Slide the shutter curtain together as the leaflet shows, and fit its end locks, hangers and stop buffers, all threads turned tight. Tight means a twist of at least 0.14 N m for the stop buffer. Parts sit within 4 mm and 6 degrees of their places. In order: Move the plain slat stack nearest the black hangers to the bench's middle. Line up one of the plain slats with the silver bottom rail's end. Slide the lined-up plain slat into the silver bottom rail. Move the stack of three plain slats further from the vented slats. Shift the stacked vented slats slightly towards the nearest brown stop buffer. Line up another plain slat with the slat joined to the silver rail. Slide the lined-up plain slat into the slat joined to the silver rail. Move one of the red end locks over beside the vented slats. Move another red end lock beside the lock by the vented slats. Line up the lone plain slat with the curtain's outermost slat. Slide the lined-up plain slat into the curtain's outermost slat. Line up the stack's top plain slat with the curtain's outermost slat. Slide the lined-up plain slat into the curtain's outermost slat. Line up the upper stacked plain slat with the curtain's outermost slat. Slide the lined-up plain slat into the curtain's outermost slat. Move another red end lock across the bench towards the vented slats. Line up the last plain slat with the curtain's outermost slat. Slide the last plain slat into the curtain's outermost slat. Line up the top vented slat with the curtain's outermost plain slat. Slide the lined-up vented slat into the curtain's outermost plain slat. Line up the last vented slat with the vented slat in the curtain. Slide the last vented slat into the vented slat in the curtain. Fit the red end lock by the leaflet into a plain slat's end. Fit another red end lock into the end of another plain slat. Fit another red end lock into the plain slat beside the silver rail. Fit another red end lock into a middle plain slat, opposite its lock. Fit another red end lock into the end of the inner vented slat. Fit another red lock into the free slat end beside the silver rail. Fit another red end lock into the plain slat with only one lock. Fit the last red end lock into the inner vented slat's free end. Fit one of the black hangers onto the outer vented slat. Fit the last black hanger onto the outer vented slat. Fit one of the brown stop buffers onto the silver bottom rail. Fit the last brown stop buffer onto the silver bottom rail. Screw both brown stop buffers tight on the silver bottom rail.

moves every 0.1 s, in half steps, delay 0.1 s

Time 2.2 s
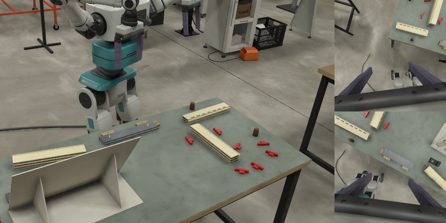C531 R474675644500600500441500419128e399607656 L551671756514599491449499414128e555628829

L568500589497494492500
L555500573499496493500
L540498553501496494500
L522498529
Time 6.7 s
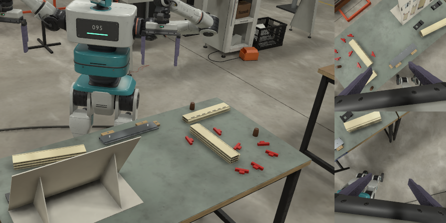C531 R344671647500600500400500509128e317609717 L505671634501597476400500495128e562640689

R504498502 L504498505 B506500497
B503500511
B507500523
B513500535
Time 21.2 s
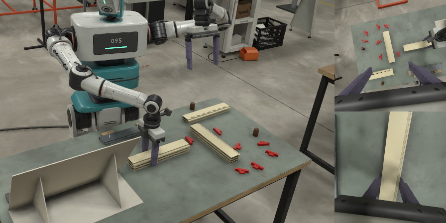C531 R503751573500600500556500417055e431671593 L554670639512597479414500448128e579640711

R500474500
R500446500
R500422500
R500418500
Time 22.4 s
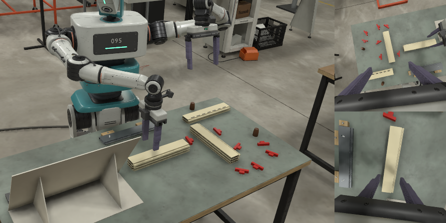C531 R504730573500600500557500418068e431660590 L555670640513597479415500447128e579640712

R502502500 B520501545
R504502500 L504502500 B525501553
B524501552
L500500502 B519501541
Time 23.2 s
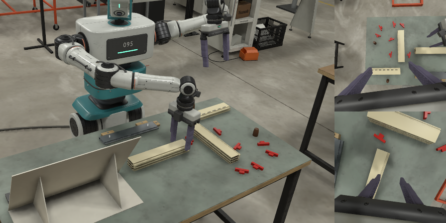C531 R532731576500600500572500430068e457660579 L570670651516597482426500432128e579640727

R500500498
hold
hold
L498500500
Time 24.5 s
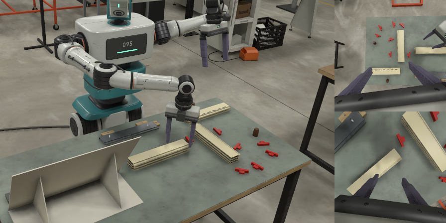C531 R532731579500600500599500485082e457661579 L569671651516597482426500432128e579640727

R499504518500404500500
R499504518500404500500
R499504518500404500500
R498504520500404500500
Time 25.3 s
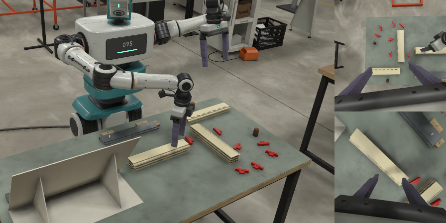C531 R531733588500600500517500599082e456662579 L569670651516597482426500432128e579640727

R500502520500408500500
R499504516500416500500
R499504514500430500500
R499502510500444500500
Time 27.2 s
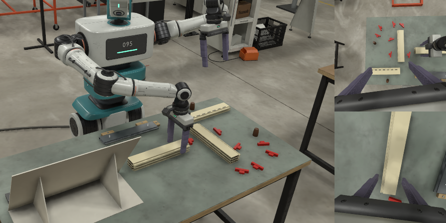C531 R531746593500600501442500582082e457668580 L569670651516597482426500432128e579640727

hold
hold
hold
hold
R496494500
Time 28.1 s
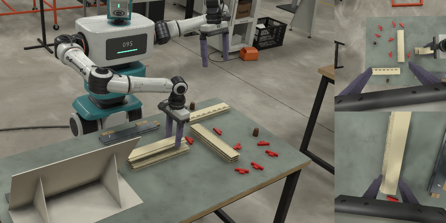C531 R522737592501600500442501582055e448664573 L570671651516597482426500432128e579640727

R369496484
R365500484
R367500484500502504500
R367500486
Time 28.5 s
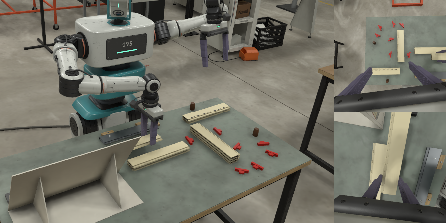C531 R493737588502600500443501582055e422663562 L569671651516597482426500432128e579640727

R367502486
R365502484
R365502484
R369504484
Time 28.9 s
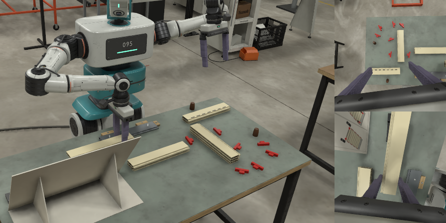C531 R464737585502600500443501582055e392662563 L569671651516597482426500432128e579640727

R385516487
R405530489
R442540494e450502524
R476542498e489504507
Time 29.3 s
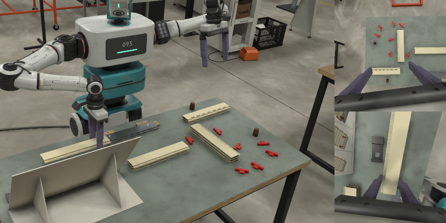C531 R444743583501600500443500582055e371663570 L569670651516597482426500432128e579640727

R496526498e506506498
Re502508500
R500500500
hold
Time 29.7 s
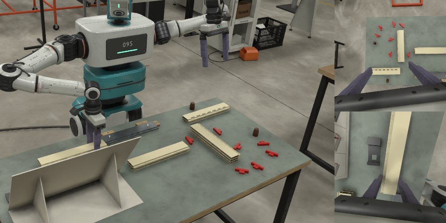C531 R444746582500600500443500582055e371664570 L569670651516597482426500432128e579639727

hold
R500512500
R502524502500500502500
R502528502
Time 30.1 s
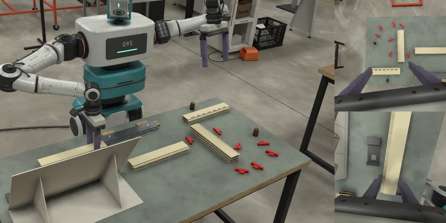C531 R444749583500600500443500582055e372666570 L569670651516597482426500432128e579640727

R504522502
R508512507
R515502511
R523502516
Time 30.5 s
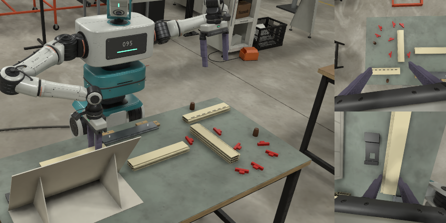C531 R445752583500600500443500582055e373667569 L569670651516597482426500432128e579640727

R529502520
R532502523e541504483
R532502523e541502483
R519502513e527500490
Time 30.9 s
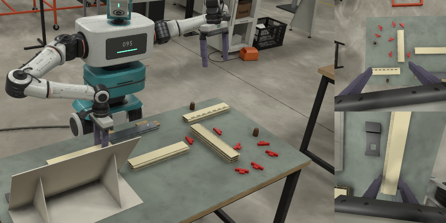C531 R453752588500600500443500582055e383668565 L569671651516597482426500432128e579640727

R506502506
hold
hold
R500502500500500500510
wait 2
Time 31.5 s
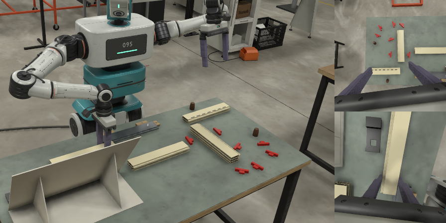C531 R453752589500600500443500582055e384668565 L569670651516597482426500432128e579640726

hold
hold
hold
R500498500
R500484500
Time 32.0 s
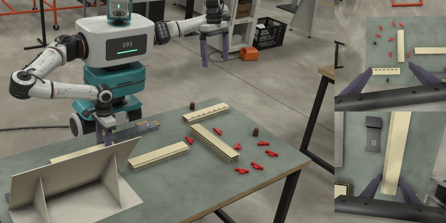C531 R454752589500600500443500582065e384668565 L569671651516597482426500432128e579640726

R502472496
R511480483
R523492468
R523500468
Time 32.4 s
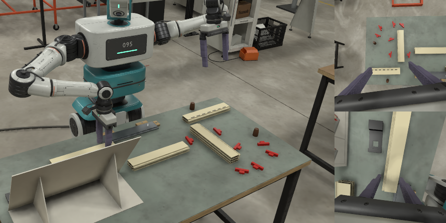C531 R455748587500600500443500582065e385666564 L569670651516597482426500432128e579640726

R516502477
R507506488
R502510496
R500512500
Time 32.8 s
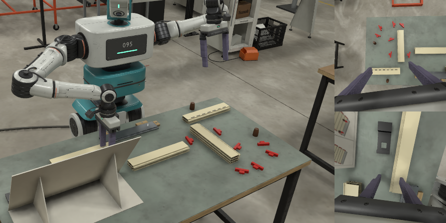C531 R458749582499600500443500582065e387667564 L569670651516597482426500432128e579640726

R500508500
R500508500
hold
hold
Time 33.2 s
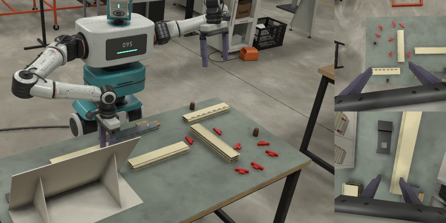C531 R458749582499600500443500582065e387667564 L569670651516597482426500432128e579640726

R530506522
R561506543
R578506554
R584506557e605512494
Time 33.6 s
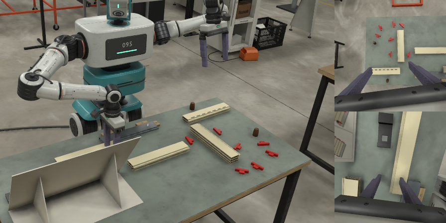C531 R466749588499600500443499582065e400669562 L569671651516597482426500432128e579640726

R586506559500500498500e608512502
R584506559e604514510
R584504559e603512518
R586504559
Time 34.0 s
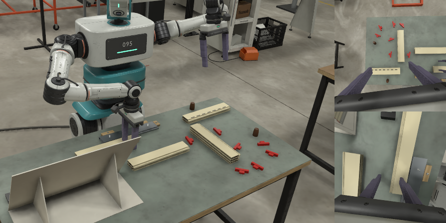C531 R482749599499600501443499582065e418671562 L569671651517597482426500432128e579640727

R586504561
R584504561
R574504556
R559504545
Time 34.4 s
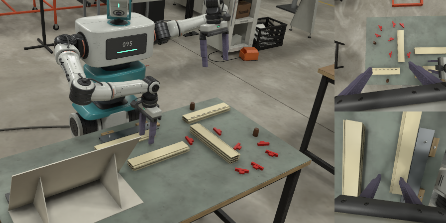C531 R502749613499600501443499582065e444673571 L569670651517597482426500432128e579640727

R534504527
hold
hold
hold
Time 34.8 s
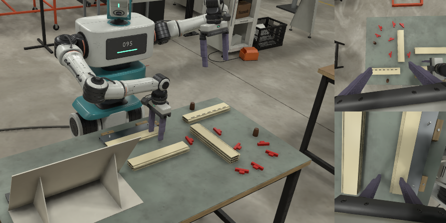C531 R508749618499600500443499582065e448674574 L569670651516597482426500432128e579640727

R500494500 L503530482502502502460
R500478500 L505562460506504504460
R502450498 L504584446508504507460
R500428498 L505594440508504507500
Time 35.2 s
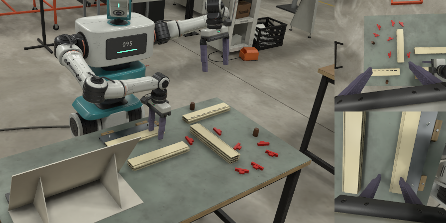C531 R508746618500600500443500582065e448671573 L570679646514598485425500434128e581642722

R500424500 L505602436506506506460
R500436500 L507604434506506506481e510518447
R500464500 L507602434506506506500e507514440
L507602434506506506500
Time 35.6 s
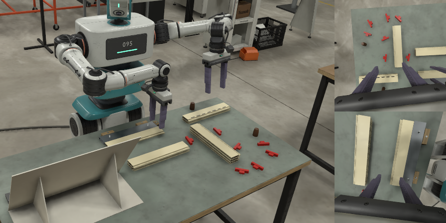C531 R509731618500600500443500582065e448664573 L571702632508599491423500436082e583645709

R500500500 L507602434508506507500
L507602434508506507500
L507600436506506504500
L507598440506504504500e488534425
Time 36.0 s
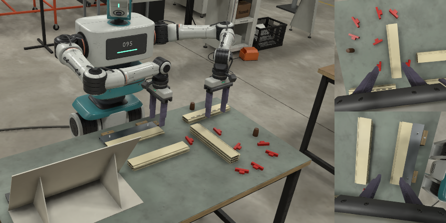C531 R509731618500600500443500582065e448664573 L573724618502600497420500440082e582652692

L505582456504504504500
L504560472
L503532486
hold
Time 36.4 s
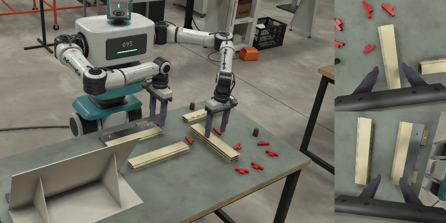C531 R509731618500600500443500582065e448664573 L574740610499600500419500442082e580658683

hold
L500498500500500500500
hold
L500504500
L498524498
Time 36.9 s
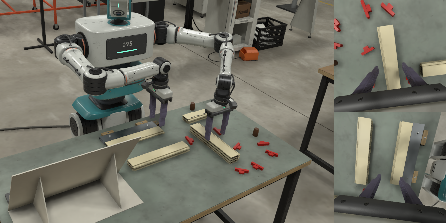C531 R509731618500600500443500582065e448664573 L574740610500600500419500442082e580658683

L498546496
L500554498
L502546500
L500526500500502500500
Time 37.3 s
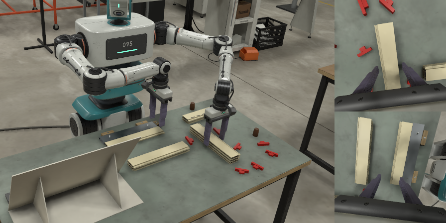C531 R509731618500600500443500582065e448664573 L574748609500600500419500442082e580662681

L500508500
hold
L500500500
L500500500500500500462
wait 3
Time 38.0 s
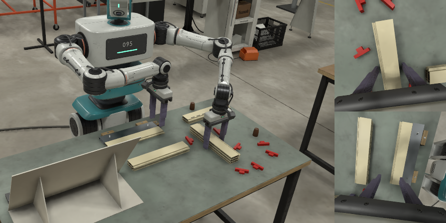C531 R509731618500600500443500582065e448664573 L573752609499600500418500443082e580664681

hold
hold
hold
hold
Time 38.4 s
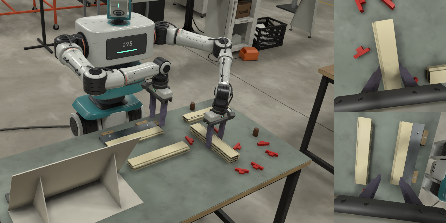C531 R509731618500600500443500582065e448664573 L573752609499600500418500443055e580664681

L500494500
L500466498e502476502
L498434494500506500500
L490426473500532500500
L482442448500562500500
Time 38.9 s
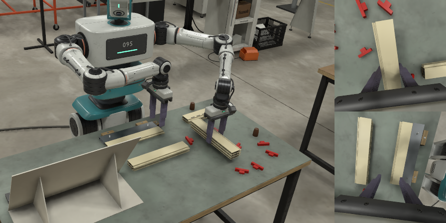C531 R509731618500600500443500582065e448664573 L573741607499600500413500452055e579658680

L477468432500582498500
L476488426498590498500
L476498424498592500500e459504429
L476500424498594500500e453502428
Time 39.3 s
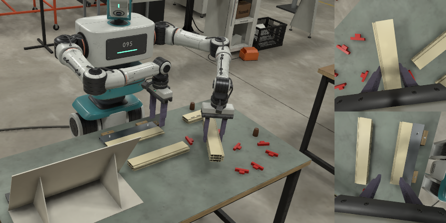C531 R509731618500600500443500582065e448664573 L568737593500600501400500507055e574658669

L476498422498594500500
L476502426498592498500
L479520438498576498500
L486538453498556498500
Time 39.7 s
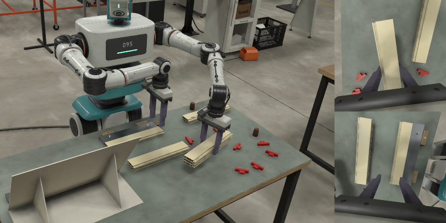C531 R509731617500600500443500582065e448664573 L563738577499600501428499569055e562661653

L494546473498532500500
L499546490498512500500
L500542498
L500534500
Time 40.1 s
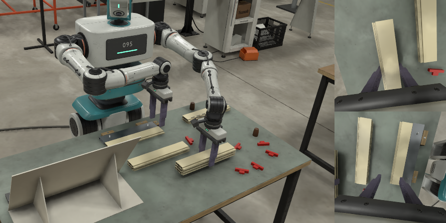C531 R509731618500600500443500582065e448664573 L561749572500600500443500582055e553669646

L500520502
hold
hold
L500502500500500500513
hold
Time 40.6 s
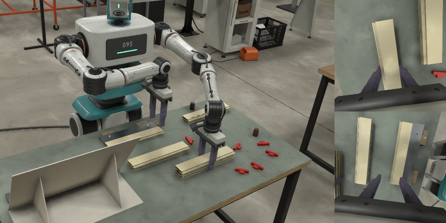C531 R509731618500600500443500582065e448664573 L561752572500600500443500582055e553670645

hold
hold
L500498500
L500488500
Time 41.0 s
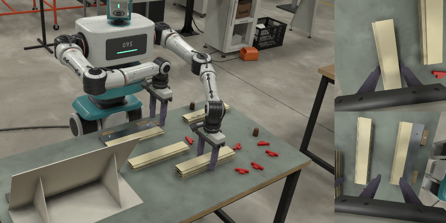C531 R509731618500600500443500582065e448664573 L561752572500600500443500582068e553670646

L500472500
L500444500e512462507
L502420500
L502418500
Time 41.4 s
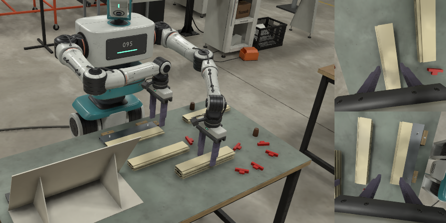C531 R509731618500600500443500582065e448664573 L562740572500600500443500582068e555663647

L498432500
L500460500
L500486502
hold
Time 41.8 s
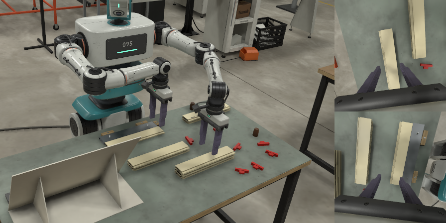C531 R508731618500600500443500582065e448664573 L561731572500600500443500582068e556659647

hold
B500500501
B499500509
B498500524
B497500540
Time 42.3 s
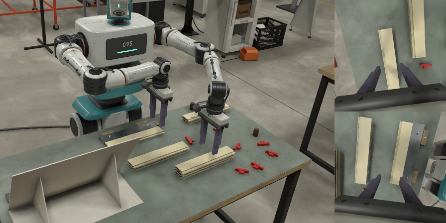C531 R509731619500600500441500581065e451664573 L563731575500600500442500581068e556659651

R502500502 L504500502 B496500553
R502500502 L504500503 B495500562
B495500567
B495499566
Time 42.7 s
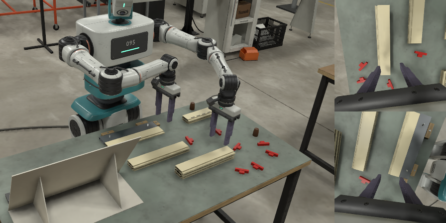C531 R519731631500600500429500570065e470664577 L579731597500600500429500570068e560659672

B496499561
B496500551
B497500537
B499500521
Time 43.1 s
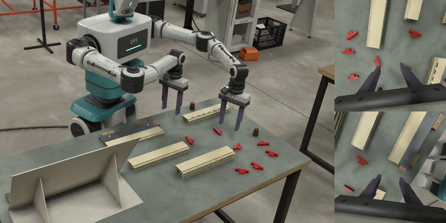C531 R525731646500600500418500557065e486664583 L591731622500600500418500557068e559659691

L497500496
R499500497 L498500495
hold
hold
